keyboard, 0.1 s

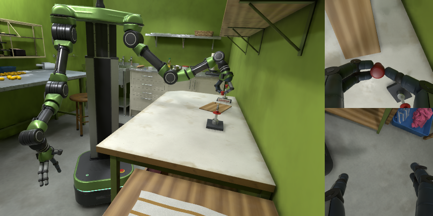R -525 651 785, 27 94 -22, 6 -24 -97, 126, tips 0 -75 146, 12 74 147, -12 74 147. L 420 244 1178, 1 100 1, 58 1 -81, 20, tips 0 19 130, 12 -18 131, -12 -19 131. Base. Camera 1236, 2 30 95, 100 -7 0

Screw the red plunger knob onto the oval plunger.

L> a9 r4 s21 i1 x15
